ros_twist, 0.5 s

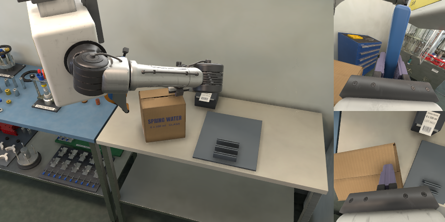R 444 85 1109, 11 45 -88, 98 -22 1, 0. L 208 177 1208, -18 -95 24, -96 22 17, 22. Base. Camera -31 -1027 2039, 27 71 -66, 93 -37 -3

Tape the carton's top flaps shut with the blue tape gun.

right_twist: {linear: {x: 0.000, y: 0.000, z: 0.000}, angular: {x: 0.00, y: 0.00, z: 0.00}}
right_gripper: {position: 0.000}
left_twist: {linear: {x: -0.014, y: -0.075, z: 0.064}, angular: {x: -0.15, y: -0.46, z: 0.02}}
left_gripper: {position: 0.000}
cmd_vel: {linear: {x: 0.000, y: 0.000}, angular: {z: 0.000}}
